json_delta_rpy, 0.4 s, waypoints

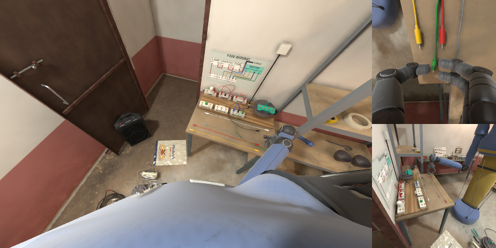R 428 -671 808, -5 -5 -100, 85 -53 -1, 15, tips 0 -19 157, 15 18 159, -15 19 159. Base. Camera 123 -12 1735, 53 -4 -84, -8 -100 0

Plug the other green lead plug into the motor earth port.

{"arm": {"position": {"x": 1.5, "y": -0.1, "z": -19.3}, "rotation": {"roll": 0.1, "pitch": 0.1, "yaw": -4.0}, "grip": 0.11, "thumb": {"thumb_x": 0.0, "thumb_y": -1.5, "thumb_z": 1.7}, "index": {"index_x": 0.0, "index_y": 0.0, "index_z": 1.0}, "middle": {"middle_x": 0.0, "middle_y": 0.0, "middle_z": 1.0}}}
